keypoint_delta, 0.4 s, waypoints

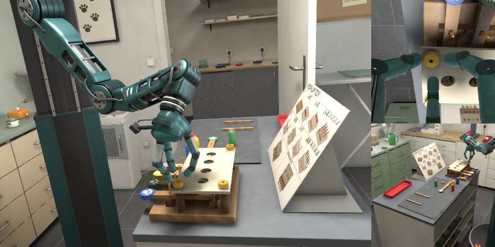R -58 328 706, 0 100 0, 64 0 77, 37, tips 0 -27 152, 23 13 152, -23 13 153. Base. Camera 466, -3 28 96, 100 10 0

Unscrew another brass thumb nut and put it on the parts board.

R503526498503500504497500497t500500500i499500500m502499499 B500500500
